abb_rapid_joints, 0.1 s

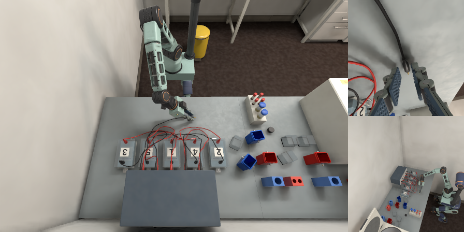R joints 36 25 37 108 25 56 -109, 474 111 29, -2 58 -82, -100 -4 0, 23. Torso joints 136. Base. Camera 890 13 889, -44 0 -90, 0 100 0
MoveAbsJ [36.2,25.2,36.8,108.4,24.7,56.3,-109.1], vmax, fine, tool0;
g_MoveTo 23.0;
Set_torso [136.4];
Set_base [0.0,0.0,0.0];

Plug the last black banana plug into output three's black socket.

MoveAbsJ [36.1,25.7,36.6,108.9,24.6,55.3,-109.4], vmax, fine, tool0;
Set_base [0.0,0.1,0.0];
